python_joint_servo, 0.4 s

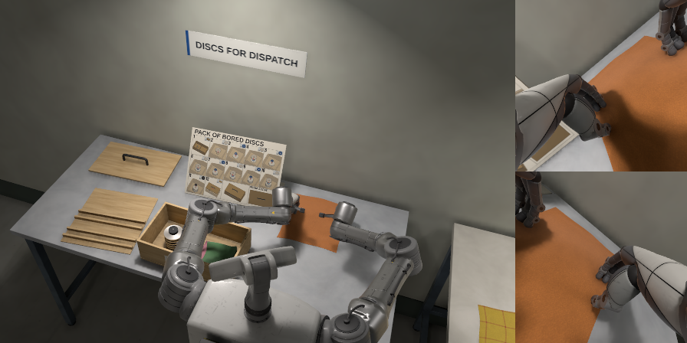R joints 77 35 -99 75 48 -44 79, 808 -113 16, 0 0 -100, 100 7 0, 35, tips 14 25 134, 25 75 136, 6 76 135, -12 77 131. L joints 68 31 -81 73 42 -54 70, 806 88 16, 0 0 -100, -100 6 0, 34, tips 14 -26 134, 25 -76 135, 7 -76 135, -11 -77 131. Torso joints 702. Base. Camera -551 -181 1539, 70 22 -68, 32 -95 2
right.servo_j([1.348, 0.616, -1.727, 1.312, 0.833, -0.762, 1.387])
right.gripper.move(0.035)
right.move_thumb(0.014, 0.025, 0.134)
right.move_index(0.025, 0.075, 0.136)
right.move_middle(0.006, 0.076, 0.135)
right.move_ring(-0.012, 0.077, 0.131)
left.servo_j([1.191, 0.544, -1.413, 1.277, 0.728, -0.948, 1.218])
left.gripper.move(0.034)
left.move_thumb(0.014, -0.026, 0.134)
left.move_index(0.025, -0.076, 0.135)
left.move_middle(0.007, -0.076, 0.135)
left.move_ring(-0.011, -0.077, 0.131)
torso.move(0.702)
base.move(0.000, 0.000, 0.000)

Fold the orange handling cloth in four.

right.servo_j([1.343, 0.610, -1.728, 1.300, 0.833, -0.756, 1.383])
right.move_index(0.025, 0.076, 0.136)
right.move_middle(0.006, 0.077, 0.136)
left.servo_j([1.183, 0.534, -1.413, 1.258, 0.720, -0.942, 1.223])
left.gripper.move(0.035)
left.move_thumb(0.015, -0.025, 0.134)
